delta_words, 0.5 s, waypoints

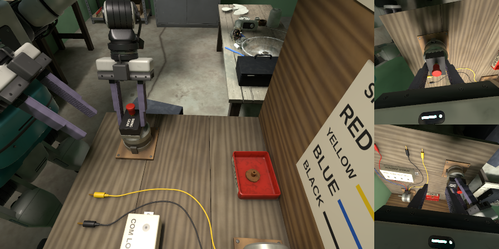R -226 324 310, 56 83 -3, 5 0 100, 55. L -156 413 399, -2 93 -36, 100 0 -6, 50. Base. Camera 516, -1 73 68, 100 1 0

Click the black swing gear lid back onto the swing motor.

R right 1 near 1 tipaway 0 L up 2 ccw 1 open 18 B500500500
